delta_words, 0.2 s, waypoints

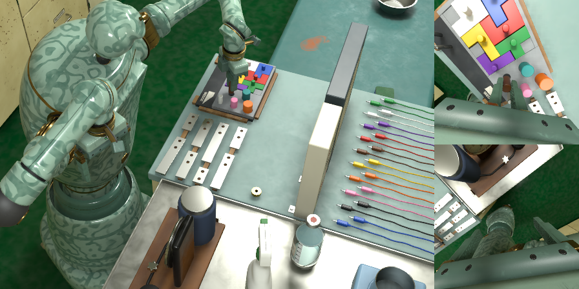R -233 1092 893, 0 100 0, -68 0 -74, 110. L 76 1295 1375, 0 100 0, 42 0 -91, 16. Base. Camera 1359, 2 75 66, 100 -2 0

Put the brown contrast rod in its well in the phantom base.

R right 0 L down 3 tipaway 0 close 16 B500500500
